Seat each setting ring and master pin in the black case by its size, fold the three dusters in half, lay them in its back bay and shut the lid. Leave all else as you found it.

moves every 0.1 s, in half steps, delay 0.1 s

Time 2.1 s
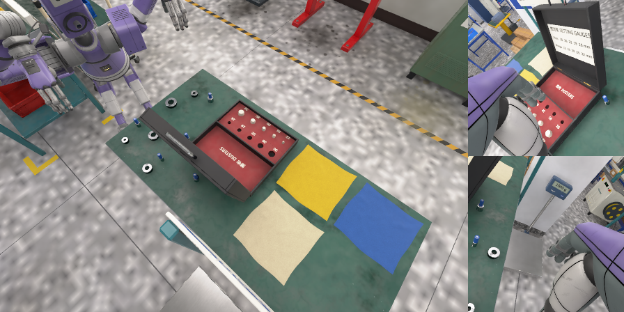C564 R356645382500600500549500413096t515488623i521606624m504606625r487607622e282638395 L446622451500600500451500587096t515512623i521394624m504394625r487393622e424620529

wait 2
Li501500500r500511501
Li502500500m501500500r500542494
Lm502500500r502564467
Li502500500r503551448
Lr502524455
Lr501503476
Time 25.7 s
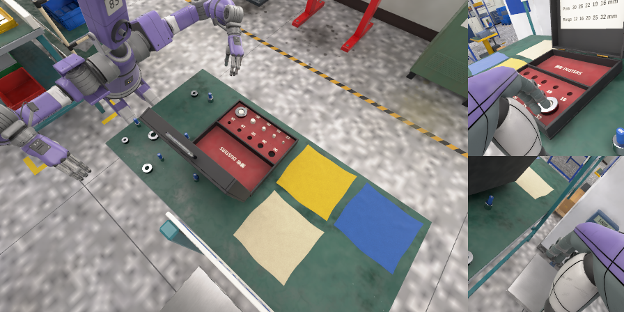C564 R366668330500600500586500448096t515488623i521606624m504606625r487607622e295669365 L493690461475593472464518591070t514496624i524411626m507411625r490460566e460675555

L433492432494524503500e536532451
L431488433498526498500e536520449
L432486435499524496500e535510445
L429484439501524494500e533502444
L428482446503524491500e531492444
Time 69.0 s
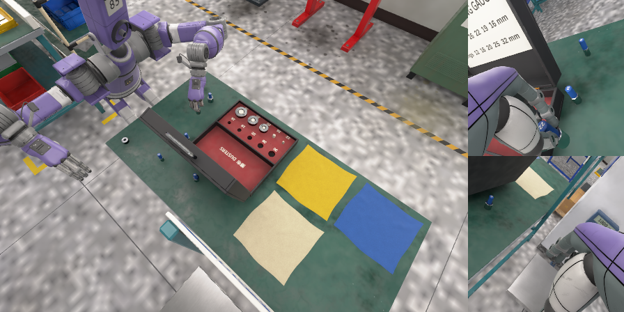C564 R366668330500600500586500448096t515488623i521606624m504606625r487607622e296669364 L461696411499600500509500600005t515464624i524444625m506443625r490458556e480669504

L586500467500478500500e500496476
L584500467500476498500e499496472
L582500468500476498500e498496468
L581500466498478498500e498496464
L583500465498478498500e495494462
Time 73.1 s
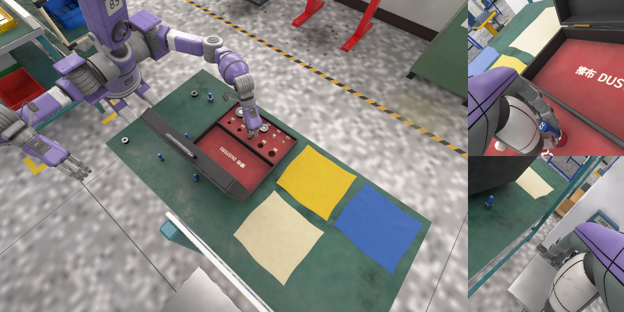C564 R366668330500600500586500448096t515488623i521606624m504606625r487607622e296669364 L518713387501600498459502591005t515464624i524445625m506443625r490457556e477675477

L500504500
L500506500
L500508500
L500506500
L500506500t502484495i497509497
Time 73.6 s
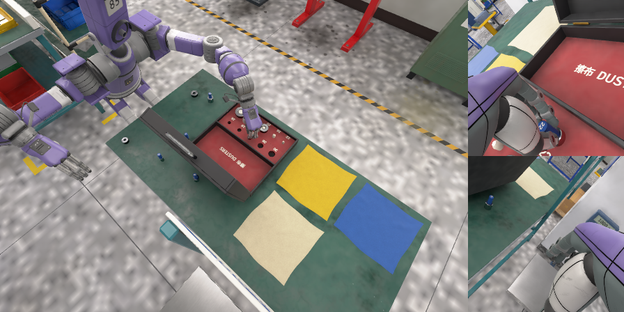C564 R366668330500600500586500448096t515488623i521606624m504606625r487607622e296669364 L518714387501600498459502591005t515464624i524445625m506443625r490457556e477675477

L500506502
L500500500
hold
hold
hold
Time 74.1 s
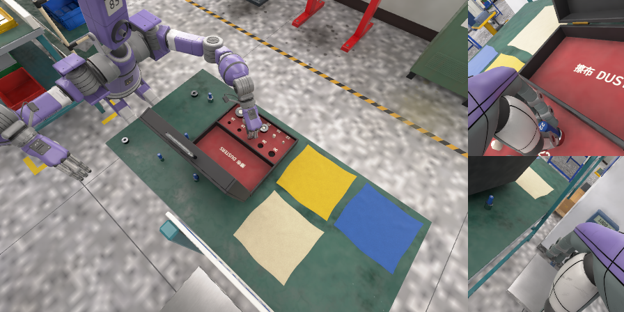C564 R366668330500600500586500448096t515488623i521606624m504606625r487607622e296669364 L518715387501600498459502591005t516464625i524444626m506443625r490457556e477675477

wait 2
Lt502486495i498508497m500508496
L500500502t501494498i499503499m500503498
Lt500501500i500499500m500499500
Lt500501500i500499500m500499500
Lt500502500i500498500m500498500
Lt500502500i500498500m500498500
Lt500504500i500495500m500496500
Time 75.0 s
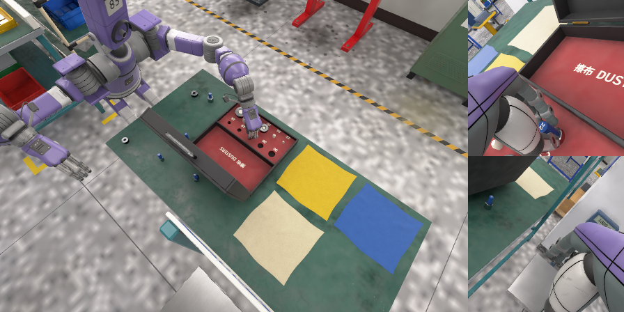C564 R366668330500600500586500448096t515488623i521606624m504606625r487607622e296669364 L518715387501600498459502591010t516467625i524442626m506441625r490457556e477675477

Lt500509500i500489500m500490500r500502504
Li500491500m500492500r500503506
Lt500505500r500502508
hold
Lr500500504
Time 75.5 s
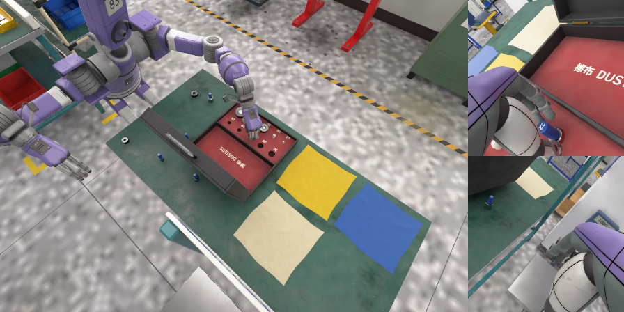C564 R366668330500600500586500448096t515488623i521606624m504606625r487607622e296669364 L518715387501600498459502591028t515475625i524432626m506432625r490460562e477675477

hold
hold
hold
L500486500
L500468500
L498448500
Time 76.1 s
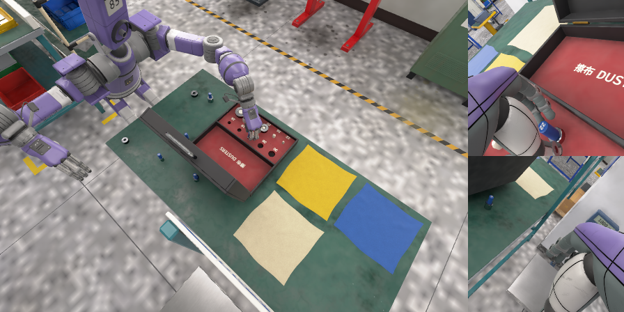C564 R366668330500600500586500448096t515488623i521606624m504606625r487607622e296669364 L518714387501600498459502591029t515475625i524431626m506431625r490460566e477675477

L496434501
L475436506500492500500
L448446515500480500500
L429468523502472500500e510474547
L419486526502468502500e508476543
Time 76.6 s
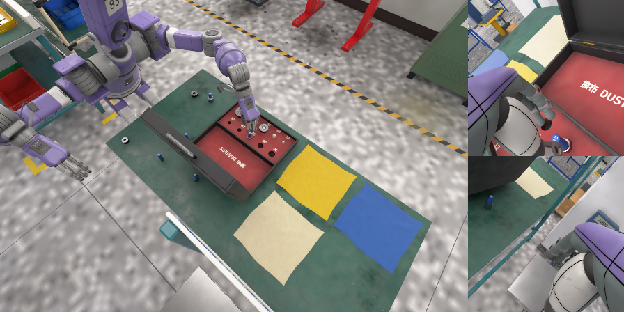C564 R366668330500600500586500448096t515488623i521606624m504606625r487607622e296669364 L512698388502600498453503588029t515475625i524431626m506431625r490460566e477667480

L415498527500466502500e505482532
L415498527500466502500e502484522
L413498527501466504500e499482508
L413496527501466504500e495478495
L413498523502466502500
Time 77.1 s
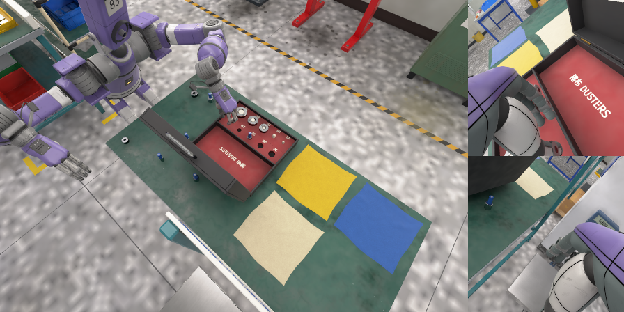C564 R366668330500600500586500448096t515488623i521606624m504606625r487607622e296669364 L490696396501600499428502570029t515475625i524431626m506431625r490460566e478662488

L412500519502468502500
L412502509503468504500
L412502495502466502500
L408504475502468502500e466472421
L416506462500472502500e453458417
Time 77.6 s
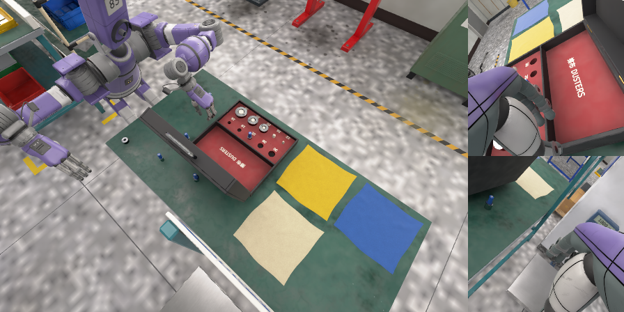C564 R366668330500600500586500448096t515488623i521606624m504606625r487607622e296669365 L466696400501600500410501543029t515475625i524431626m506431625r490460566e475657479

L428508458500474502500e450464421
L442506459500480500500e450468434
L456506467500486500500e459478448
L470502477500490500500e471490464
L483502487500494502500e484500478
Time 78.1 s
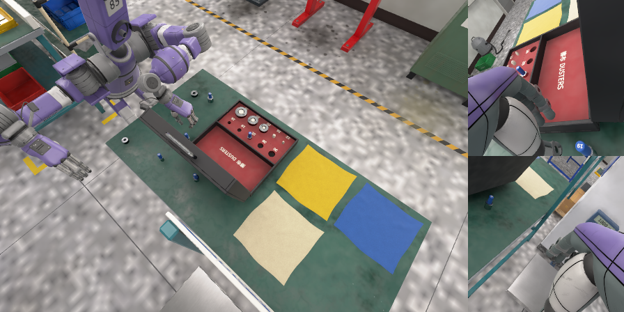C564 R366668330500600500586500448096t515488623i521606624m504606625r487607622e296669365 L447698389501600500403501522029t515475625i524431626m506431625r490460566e461648458

Le495502493
L500500500
hold
hold
L500508498
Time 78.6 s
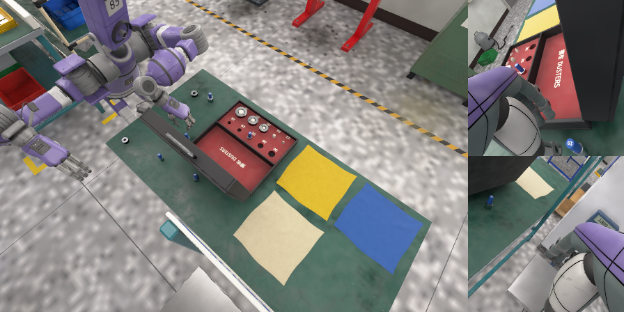C564 R366668330500600500586500448096t515488623i521606624m504606625r487607622e296669364 L445698388500600500402500521029t515475625i524431626m506431625r490460566e461648457

L500518498
L498530498
L498536498
L500544498
L500548500
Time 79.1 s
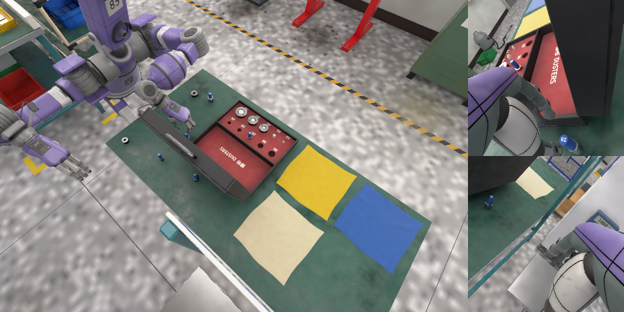C564 R366668330500600500586500448096t515488623i521606624m504606625r487607622e296669364 L445704387500600500402500521029t515475625i524431626m506431625r490460566e461652456

L500546500e503518495
L500538500
L500528500
L500522500
L500512500
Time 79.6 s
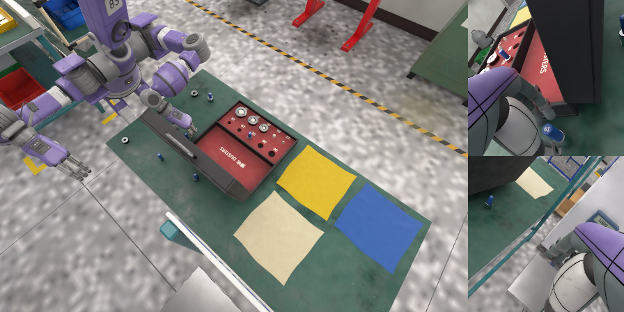C564 R366668330500600500586500448096t515488623i521606624m504606625r487607622e296669365 L445715387500600500402500521029t515475625i524431626m506431625r490460566e462657455

hold
hold
Lt500497500i500503500m500502500
Lt500494500i500507500m500505500
Lt500494500m500505500
Lt500494500i500507500m500505500
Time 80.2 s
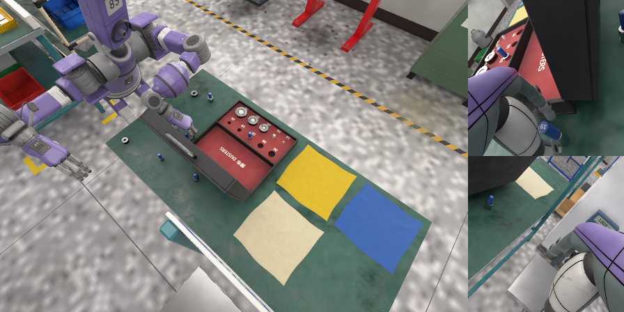C564 R366668330500600500586500448096t515488623i521606624m504606625r487607622e296669365 L445716387500600500402500521022t515472625i524436626m506434625r490460566e462658455

Lt500495500i500507500m500505500
Lt499495500i500507500m500505500
Lt499495500i500507500m500505500
Lt500499500i499502499m500505500
Li499501499m500503500
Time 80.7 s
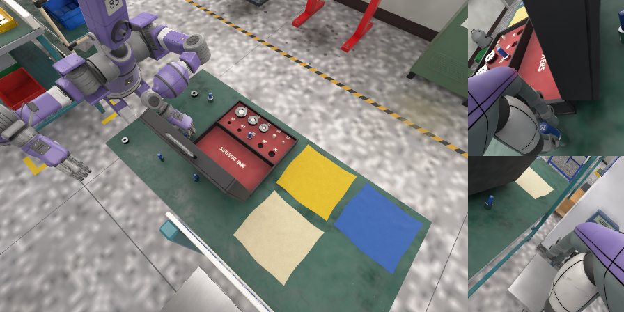C564 R366668330500600500586500448096t515488623i521606624m504606625r487607622e296669365 L445716387500600500402500521009t515466625i524443627m506441626r490460566e462658455

Lt501491497i499506498m500503498
Lt501484495i499509497m500504497r500500497
hold
Lm500505497r500500497
Lt502487496r500500497
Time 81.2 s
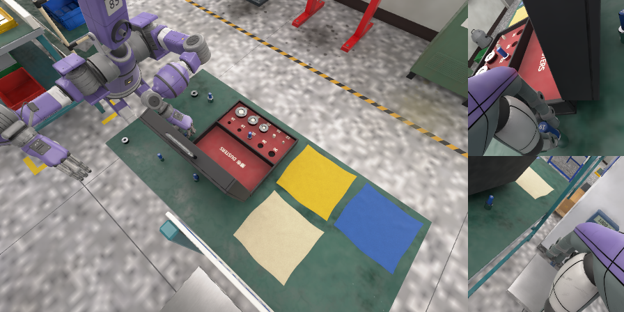C564 R366668330500600500586500448096t515488623i521606624m504606625r487607622e296669365 L445716387500600500402500521005t514464624i525446626m506442625r490460563e462658455

Lm500507497
Lt502486496r500500497
Lt503486495r500499497
hold
Li497507498r500499498
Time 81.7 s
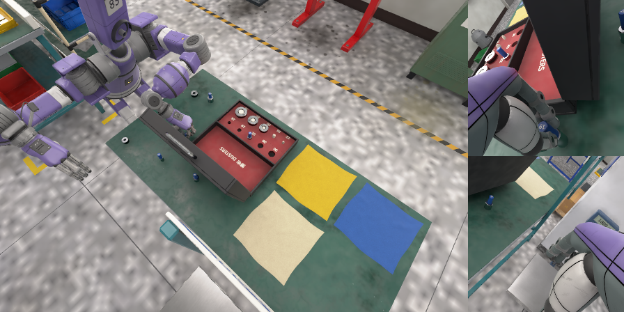C564 R366668330500600500586500448096t515488623i521606624m504606625r487607622e296669365 L445716387500600500402500521005t514464625i525446626m507442625r490459559e462658455

Lr500499498
hold
Lt502486495i498509496r500499499
L500486502t502485495m499508496
L501468504
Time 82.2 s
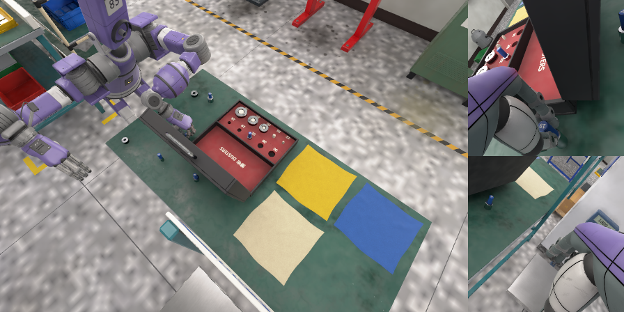C564 R366668330500600500586500448096t515488623i521606624m504606625r487607622e296669365 L445716387500600500402500521005t515464624i524445626m507442625r490458556e462658455

L501448506t502484495
L503434508t503483494m500508496
L518432519500506500500i497509497m500509496e510464533
L538438532500512500500e524464557
L558462541500520500500e537480575
